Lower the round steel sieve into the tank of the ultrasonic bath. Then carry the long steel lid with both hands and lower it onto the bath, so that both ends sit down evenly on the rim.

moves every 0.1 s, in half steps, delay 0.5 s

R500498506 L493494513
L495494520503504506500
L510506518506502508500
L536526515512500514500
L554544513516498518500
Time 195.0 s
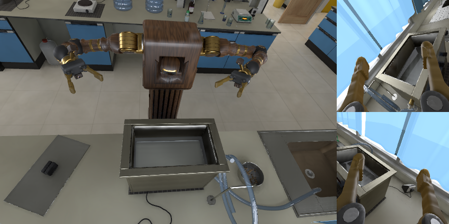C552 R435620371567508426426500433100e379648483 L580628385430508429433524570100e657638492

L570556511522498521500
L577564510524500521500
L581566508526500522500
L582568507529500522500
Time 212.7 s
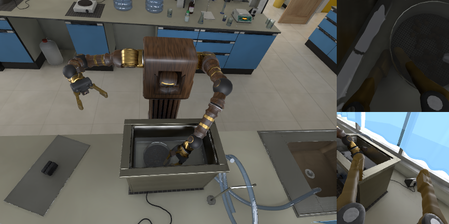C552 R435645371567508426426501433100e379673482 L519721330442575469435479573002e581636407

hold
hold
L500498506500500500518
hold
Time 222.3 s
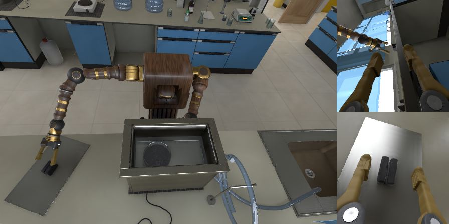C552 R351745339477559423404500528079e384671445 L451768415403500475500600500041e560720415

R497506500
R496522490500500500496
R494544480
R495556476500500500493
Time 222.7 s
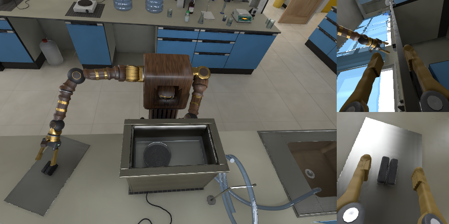C552 R351745338477559423404500528079e384671446 L451768415403500475500600500041e560721415

R495562482
R498560490500500500495
R499552496
R499542501
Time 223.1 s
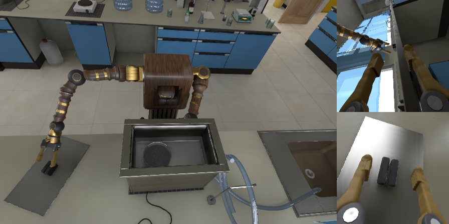C552 R351748337477559423404500528075e385673444 L451769415403500475500600500041e560721415

R501526504
hold
hold
R500498508500502500460
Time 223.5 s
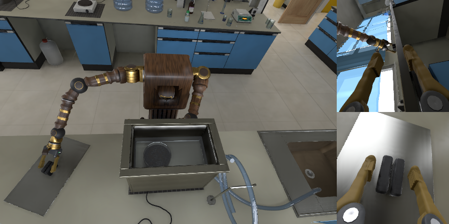C552 R350758332477559423404500528064e386683438 L451769415403500475500600500041e560721415

R500500508500502500460
R502500510500502500460
R503500508500500500460
R502500510500500500490
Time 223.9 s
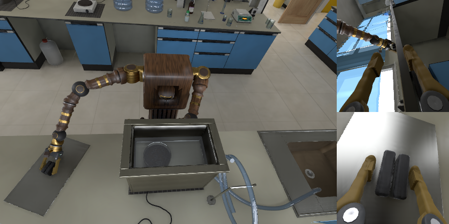C552 R350763332477559423404500528064e387688436 L451769415403500475500600500041e560721415

R502500510500500500490
R502500510500500500490
hold
hold
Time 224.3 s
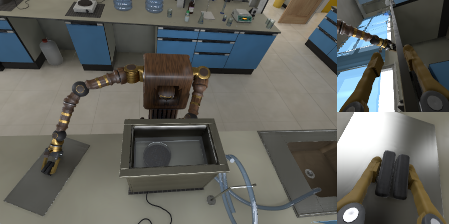C552 R350763331477559423404500529043e387688437 L451769415403500475500600500041e560721415

hold
hold
R510500515500494500500
R517498522500484500500
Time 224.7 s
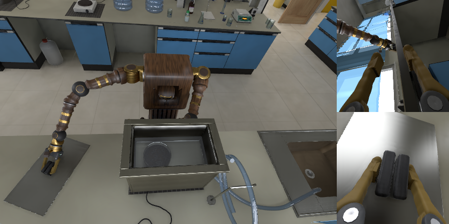C552 R350763332477559423404500529043e387688437 L451769415403500475500600500041e560721415

R529498533500472500500
R540498542500462500500
R546496550499456499500
R549496553500454500500
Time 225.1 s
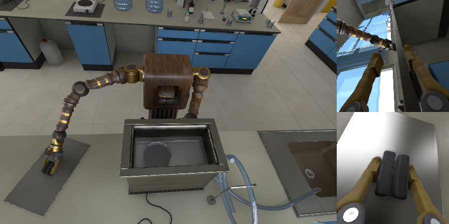C552 R350763332477559423404500528043e387688437 L451769415403500475500600500041e560721415

R550494554500452500500
R550494554500452500500
R549492556500452500500
R548492557500452500500
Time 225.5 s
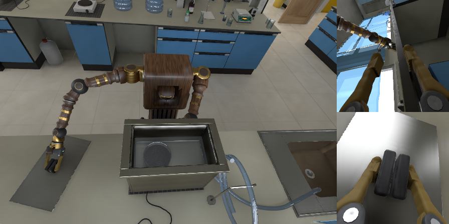C552 R354763336489559420401500514044e385688442 L451769415403500475500600500041e560721415

R548490557499452501500
R548490557499454501500
R549490556500454500500
R548490557500454500500
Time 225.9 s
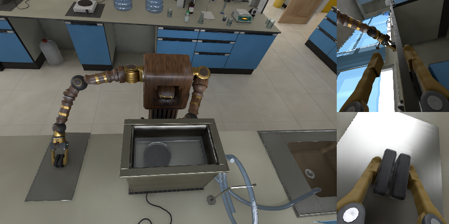C552 R363763344511559420401500486044e382688449 L451769415403500475500600500041e560721415

R549488559500454500500
R549488559499454499500
R548488557499454499500e511506472
R546490559500454500500
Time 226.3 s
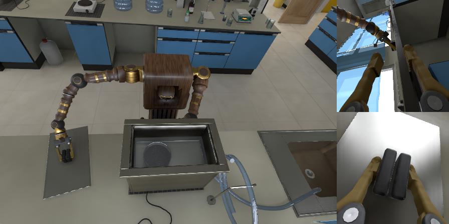C552 R371764353533559426409500459044e380688453 L451769415403500475500600500041e560721415

R546492559499454501500
R546492561500454500500
R546492561499454499500
R545490560499454499500
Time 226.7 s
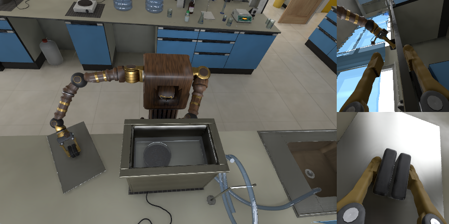C552 R379763362552559438423501436044e380688455 L451769415403500475500600500041e560721415

R545492560499454499500
R545492560500454500500
R545492560500454500500
R544492561500456500500
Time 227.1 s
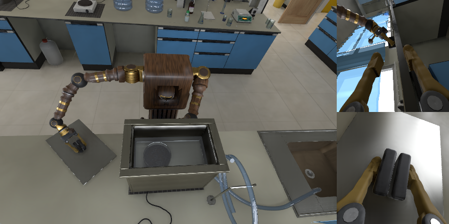C552 R386763371567559455444500417043e380689455 L451769415403500475500600500041e560721415

R541492559500458500500
R536492555500462500500
R528492543500470500500
R520492534500478500500
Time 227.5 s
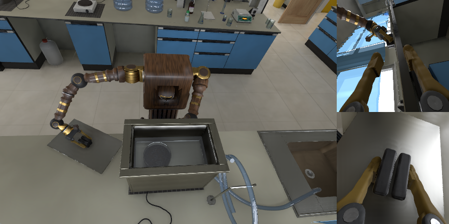C552 R394763381577559474468500405043e380688454 L451769415403500475500600500041e560721415

hold
R506494514500494500500
hold
hold
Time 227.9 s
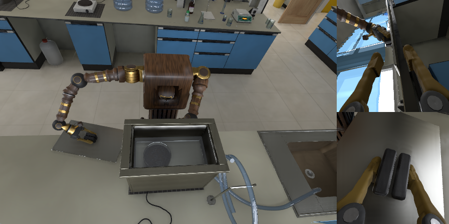C552 R400763389581559494492500400043e380688454 L451769415403500475500600500041e560721415

hold
hold
hold
R500492506
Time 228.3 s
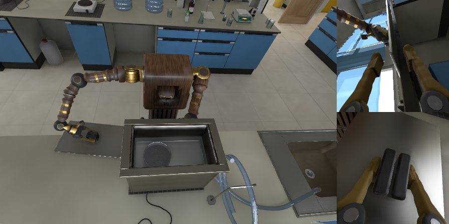C552 R402764392581559500500500400043e380687453 L451769415403500475500600500041e560721415

R500490506
hold
hold
hold
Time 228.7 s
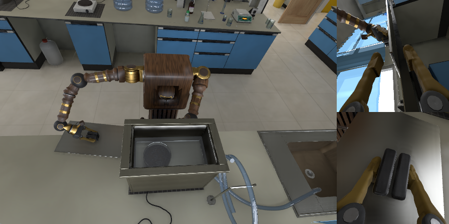C552 R402764392581559500500500400043e380687453 L451769415403500475500600500041e560721415

L487496504500500500492
L473496505500498500485e489512509
L465496505e486520514
L470496505e493520513
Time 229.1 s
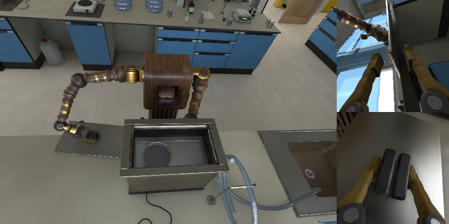C552 R402763392581559500500500400043e380687453 L451769415403500475500600500041e560721415

L482496505e497512509
hold
hold
L499498504500500500474
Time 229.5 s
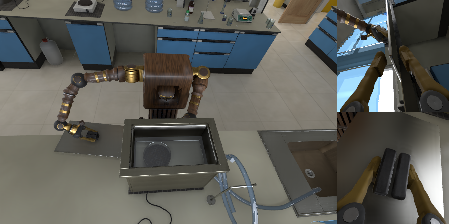C552 R402763392581559500500500400043e380687453 L448768415403500475500600500026e559721416

hold
hold
L501496504
hold
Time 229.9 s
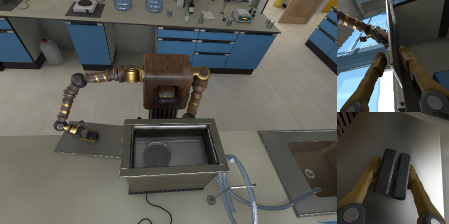C552 R402763392581559500500500400043e380687453 L445768415403500474500600500026e557724418

hold
hold
hold
R501470501 L503476500
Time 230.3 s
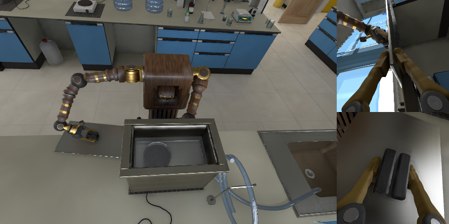C552 R402763392581559500500500400043e380687453 L445768415403500474500600500005e557724418

R501446499 L501452496
R501414493 L503420489
R501390490 L503398486
R501374487499502499500 L504382484
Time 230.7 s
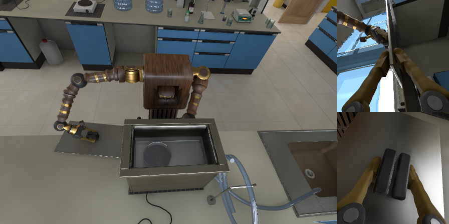C552 R402763392581559500500500400043e380687453 L445768415403500474500600500005e557724418

R501368490 L504374487
R501366493 L504370493
R500364497499502499500 L501370499
R500364500 L501368501
